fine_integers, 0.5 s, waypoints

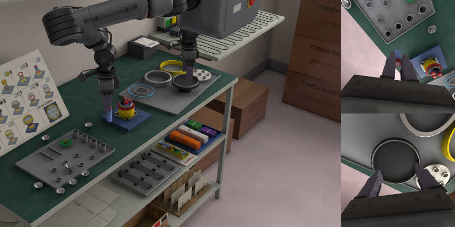R 277 -271 90, -1 0 -100, 69 -72 -1, 78. L 271 289 176, 0 0 -100, 71 -71 0, 17. Base. Camera -791 1467 1125, 47 -71 -53, -82 -57 4
27677,-27129,8956,-29105,-11712,108,7809,27110,28949,17644,-29010,-12018,-61,1714,0,0,0

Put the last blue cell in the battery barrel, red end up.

27610,-27117,8959,-29097,-11711,118,7809,35022,11458,17535,-29020,-12016,-56,1326,-4,6,1
